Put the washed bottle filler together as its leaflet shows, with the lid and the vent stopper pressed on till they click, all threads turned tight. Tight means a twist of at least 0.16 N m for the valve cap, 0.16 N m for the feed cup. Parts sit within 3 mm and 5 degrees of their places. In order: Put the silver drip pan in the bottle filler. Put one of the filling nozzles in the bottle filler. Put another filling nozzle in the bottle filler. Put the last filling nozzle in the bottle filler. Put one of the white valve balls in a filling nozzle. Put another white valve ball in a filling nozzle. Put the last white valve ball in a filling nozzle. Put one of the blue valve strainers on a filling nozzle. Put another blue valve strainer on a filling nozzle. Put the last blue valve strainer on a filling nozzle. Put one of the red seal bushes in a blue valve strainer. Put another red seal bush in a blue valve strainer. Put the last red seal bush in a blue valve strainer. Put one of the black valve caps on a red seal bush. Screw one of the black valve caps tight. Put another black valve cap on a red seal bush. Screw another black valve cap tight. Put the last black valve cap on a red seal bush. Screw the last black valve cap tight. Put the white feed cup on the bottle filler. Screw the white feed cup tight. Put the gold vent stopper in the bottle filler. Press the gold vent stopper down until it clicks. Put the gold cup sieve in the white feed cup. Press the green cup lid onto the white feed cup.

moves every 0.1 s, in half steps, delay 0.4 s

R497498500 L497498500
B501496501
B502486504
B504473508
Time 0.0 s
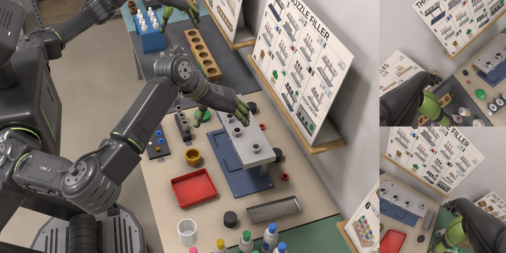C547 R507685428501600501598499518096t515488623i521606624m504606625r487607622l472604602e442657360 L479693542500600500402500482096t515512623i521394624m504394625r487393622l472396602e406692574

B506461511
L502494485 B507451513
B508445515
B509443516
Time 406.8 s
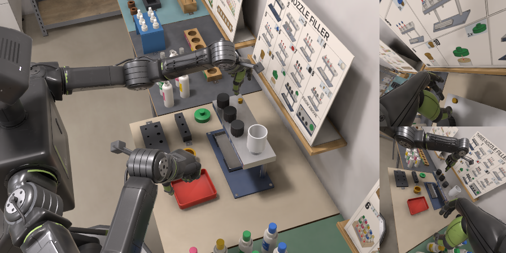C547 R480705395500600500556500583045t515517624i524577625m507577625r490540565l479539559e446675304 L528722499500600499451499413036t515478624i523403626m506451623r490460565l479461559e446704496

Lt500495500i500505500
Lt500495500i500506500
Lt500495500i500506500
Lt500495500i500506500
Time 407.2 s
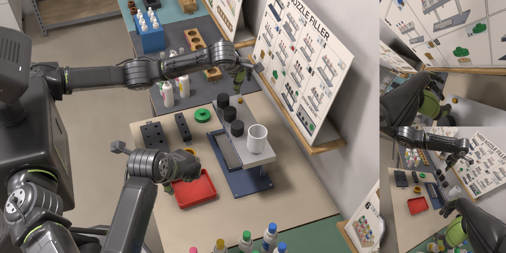C547 R480705395500600500556500583045t515517624i524577625m507577625r490540565l479539559e446675304 L528722499500600499451499413033t515476625i523407625m506450625r490460566l479461560e446704496

Lt500496500i500506500
Lt500496500i500505500
Lt499495500i500505500
Lt499495500i500505500
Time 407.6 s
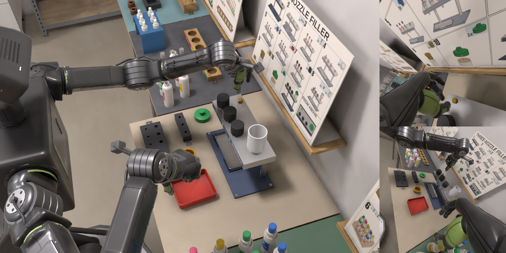C547 R480705395500600500556500583045t515517624i524577625m507577625r490540565l479539559e446675304 L528722499500600499451499413022t515470625i523415625m506450625r490460566l479461560e446704496

Lt500495500i500505500
Lt500495500i500505500
Lt500495500i500505500
L497502500t500495500i500505500
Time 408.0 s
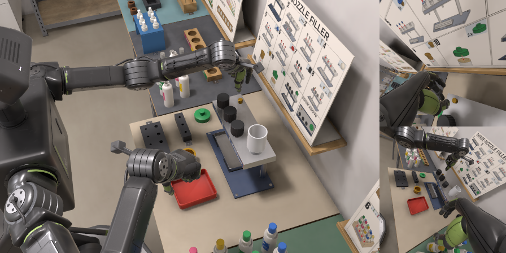C547 R480705395500600500556500583045t515517624i524577625m507577625r490540565l479539559e446675304 L528722499500600499451499413015t515465625i523420625m506450625r490460566l479461560e446704496

L499508499500498500500i500504500
L499512499i500504500
L497512500i500504500
L496512501i500504500
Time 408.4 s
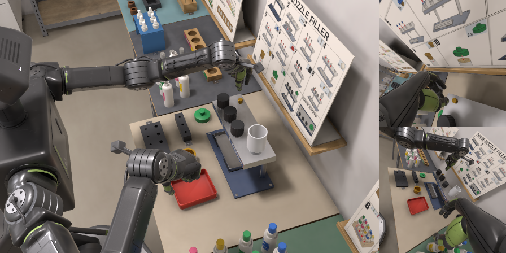C547 R480705395500600500556500583045t515517624i524577625m507577625r490540565l479539559e446675304 L528723499500600499451499413006t515459625i523428625m506449626r490460566l479461560e446704496

L497510503i500504500
L497510503i500504500
L497512500i500504500
L497512500i500504500
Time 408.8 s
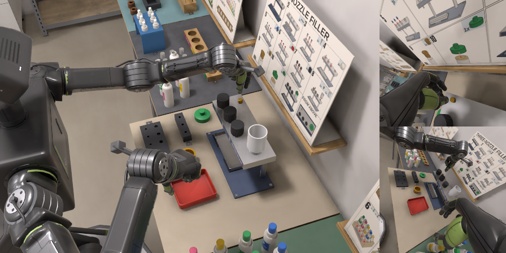C547 R480705395500600500556500583045t515517624i524577625m507577625r490540565l479539559e446675304 L528726498500600499452499412003t515458625i523432625m506449626r490460566l479461560e446706495

L497512500i500504500
L497510503i500505500
L497510503i500505500
L497508500i500505500
